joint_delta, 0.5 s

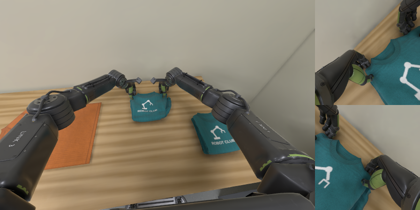R joints 67 12 -72 46 55 -52 26, 670 -90 17, -10 4 -99, 98 19 -9, 28, tips 15 25 124, 21 68 125, 4 67 125, -13 66 122, -28 70 109. L joints 74 14 -92 45 72 -44 29, 672 101 18, -10 -6 -99, -98 18 9, 28, tips 15 -24 124, 21 -66 126, 4 -66 126, -13 -67 121, -28 -68 109. Torso joints 428. Base. Head -5 50. Camera 100 -7 593, 64 -6 -77, -9 -100 0

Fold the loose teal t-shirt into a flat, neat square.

R493514498529490495517484t500508500i500492500m500490500r500488500l500490500 L508516471534500509532483t500493500i500512499m500511499r500510500l500509500 B500500500 E499500
